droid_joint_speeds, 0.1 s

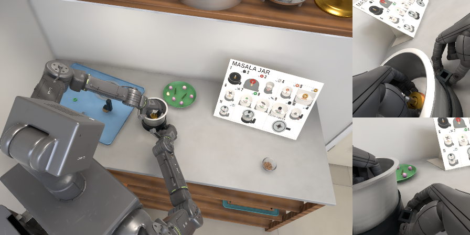R joints 29 5 -64 75 -11 -40 109, 524 131 24, 18 68 -71, 97 -25 0, 16, tips 12 23 104, 19 52 106, 5 52 105, -8 36 47, -18 35 43. L joints 72 50 -107 94 44 -31 49, 540 204 52, -2 1 -100, -92 40 2, 24, tips 12 -17 104, 20 -54 106, 5 -55 105, -8 -34 50, -18 -33 45. Torso joints 797. Base. Camera 43 -269 1082, 45 31 -83, 62 -78 5

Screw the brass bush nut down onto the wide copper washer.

[0.00, 0.00, 0.00, 0.00, 0.00, 0.00, 0.00, 0.98, 0.000, 0.000, 0.000, 0.000, 0.000, 0.000, 0.000, 0.000, 0.000, 0.000, 0.000, 0.000, 0.000, 0.000, 0.000, 0.56, -0.26, -0.87, -0.29, 2.41, 0.62, -2.50, 0.88, 0.000, 0.000, 0.000, 0.000, 0.000, 0.000, 0.000, 0.000, 0.000, 0.000, 0.000, 0.000, 0.000, 0.000, 0.000, -0.001, 0.000, 0.000, 0.00]
